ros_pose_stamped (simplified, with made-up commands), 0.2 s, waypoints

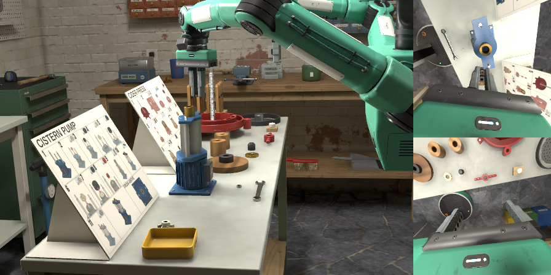R 431 -547 321, 0 0 -100, 0 -100 0, 110. L 624 -20 279, 0 0 -100, 92 -39 0, 12. Base. Camera 293 1576 521, 19 -96 -23, -98 -18 -4
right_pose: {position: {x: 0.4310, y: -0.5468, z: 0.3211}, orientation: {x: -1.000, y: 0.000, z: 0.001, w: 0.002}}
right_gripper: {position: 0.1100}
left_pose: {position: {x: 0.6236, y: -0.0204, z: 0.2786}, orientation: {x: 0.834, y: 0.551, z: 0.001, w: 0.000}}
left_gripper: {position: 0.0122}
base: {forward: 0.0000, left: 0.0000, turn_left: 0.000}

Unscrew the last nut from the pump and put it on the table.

right_pose: {position: {x: 0.4310, y: -0.5459, z: 0.3215}, orientation: {x: -1.000, y: 0.000, z: 0.001, w: 0.001}}
left_pose: {position: {x: 0.5954, y: 0.0143, z: 0.2756}, orientation: {x: 0.934, y: 0.359, z: 0.001, w: -0.001}}
left_gripper: {position: 0.0001}
base: {forward: 0.0001, left: 0.0001, turn_left: 0.000}
